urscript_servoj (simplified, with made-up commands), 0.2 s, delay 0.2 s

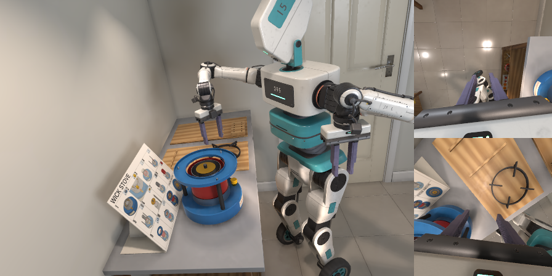R joints 107 45 -99 112 -78 88 -36, 414 -182 205, 0 0 -100, -98 -21 -1, 82. L joints 102 108 -73 135 108 -112 -83, 221 420 257, 0 0 -100, 92 -39 0, 37. Torso joints 402. Base. Camera 836 951 829, -29 -84 -45, -90 40 -18
right: servoj([1.8601, 0.7936, -1.7318, 1.9635, -1.3694, 1.5329, -0.6356])
right: rq_move(92)
left: servoj([1.7841, 1.8864, -1.2771, 2.3560, 1.8897, -1.9604, -1.4436])
left: rq_move(182)
set_torso([0.402])
set_base([0.000, 0.000, 0.0000])

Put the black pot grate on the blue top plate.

right: servoj([1.7508, 1.0522, -1.8012, 2.0458, -1.5236, 1.4638, -0.8419])
